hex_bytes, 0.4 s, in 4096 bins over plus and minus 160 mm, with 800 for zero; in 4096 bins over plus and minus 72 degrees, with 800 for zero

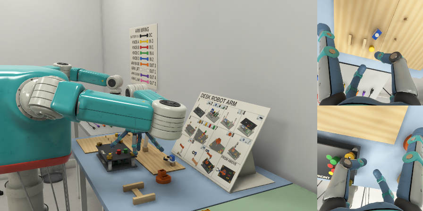R -82 370 1056, -2 100 5, -16 4 -99, 23, tips 0 -18 123, 93 0 112, 0 18 123, -96 0 109. L -221 378 1503, 0 100 1, -7 1 -100, 29, tips 0 21 123, 91 0 113, 0 -21 123, -94 0 111. Base. Camera 450, 0 19 98, 100 1 0

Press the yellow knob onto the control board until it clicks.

9B18E17D97EC8119D9D12800800800800800800800800800800800800800800800800800800C4C800800800800800800800800800800800800800800800
